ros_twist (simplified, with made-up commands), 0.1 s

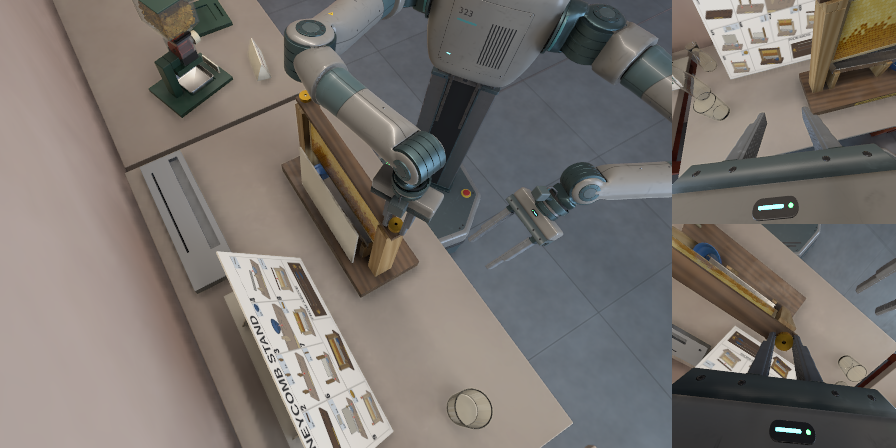R 668 -17 340, 0 0 -100, 15 99 0, 31. L 599 196 238, 54 -45 -72, -67 -74 -4, 66. Base. Camera 1086 12 1178, -39 -16 -91, -40 91 1

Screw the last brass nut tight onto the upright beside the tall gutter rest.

right_twist: {linear: {x: 0.000, y: 0.000, z: 0.000}, angular: {x: 0.00, y: 0.00, z: -2.05}}
right_gripper: {position: 0.024}
left_twist: {linear: {x: 0.000, y: 0.000, z: 0.000}, angular: {x: 0.00, y: 0.00, z: 0.00}}
left_gripper: {position: 0.066}
cmd_vel: {linear: {x: 0.000, y: 0.000}, angular: {z: 0.00}}
